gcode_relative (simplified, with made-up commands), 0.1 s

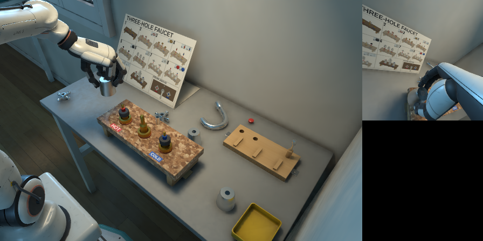R 503 210 203, 0 2 -100, 84 -55 -1, 44, tips 22 33 176, 34 99 178, 9 97 178, -14 61 79, -31 60 72. Base. Camera 86 -519 777, 54 47 -70, 66 -76 -1

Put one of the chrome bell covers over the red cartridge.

G91 G1 X-4.1 Y-20.2 Z9.8 A-0.1 B0.1 C-1.2 S29.2
